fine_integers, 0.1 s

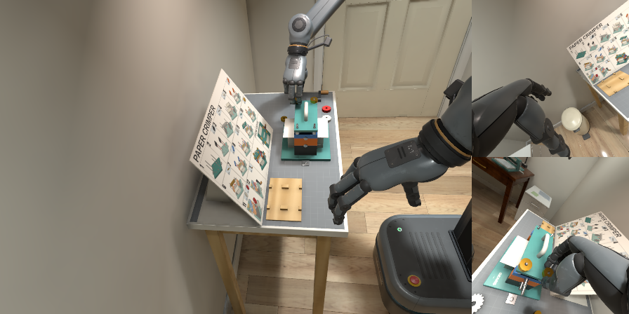R 580 -173 944, 0 2 -100, 28 96 2, 17, tips 16 28 123, 25 61 125, 6 61 124, -13 41 57. L 477 427 1159, 0 0 -100, -100 -1 0, 96, tips 17 13 122, 29 -106 123, 6 -107 125, -18 -107 121. Base. Camera 604 777 1609, 17 -70 -69, -99 -10 -14
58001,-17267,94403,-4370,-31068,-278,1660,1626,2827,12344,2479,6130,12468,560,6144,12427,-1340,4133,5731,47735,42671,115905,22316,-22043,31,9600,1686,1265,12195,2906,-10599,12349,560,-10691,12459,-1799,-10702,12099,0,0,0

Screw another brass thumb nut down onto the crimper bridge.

57909,-17084,94289,-11368,-29218,3,170,1822,3943,12095,2384,5465,12243,560,5664,12207,-1324,4120,5800,47828,42683,115872,22326,-22051,40,9600,1684,1265,12195,2906,-10599,12349,560,-10691,12459,-1799,-10702,12099,-3,0,0
